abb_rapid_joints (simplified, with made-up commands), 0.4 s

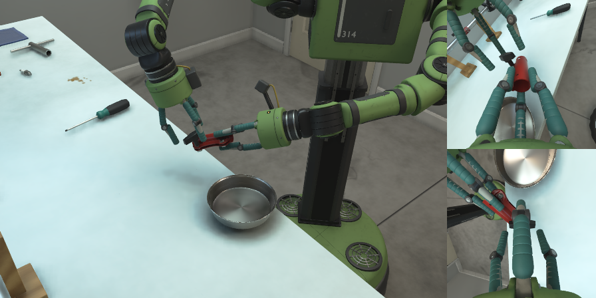R joints -41 129 14 76 -29 70 93, 488 -393 140, 2 36 -93, 98 -21 -6, 67. L joints 74 -11 -88 54 134 -32 114, 472 -327 122, -8 -94 -34, -100 8 0, 27. Torso joints 751. Camera 1285 -219 712, -79 -10 -60, -13 99 0
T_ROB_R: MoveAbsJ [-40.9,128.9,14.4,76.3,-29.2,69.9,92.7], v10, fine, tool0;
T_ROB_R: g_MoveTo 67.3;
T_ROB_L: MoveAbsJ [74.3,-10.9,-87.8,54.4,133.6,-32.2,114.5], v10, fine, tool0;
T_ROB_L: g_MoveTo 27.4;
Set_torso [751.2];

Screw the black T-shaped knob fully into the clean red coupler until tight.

T_ROB_R: MoveAbsJ [-45.4,121.9,27.8,76.4,-40.7,74.2,37.7], v150, fine, tool0;
T_ROB_L: MoveAbsJ [74.3,-10.8,-87.8,54.6,133.6,-32.1,114.4], v10, fine, tool0;
T_ROB_L: g_MoveTo 0.0;
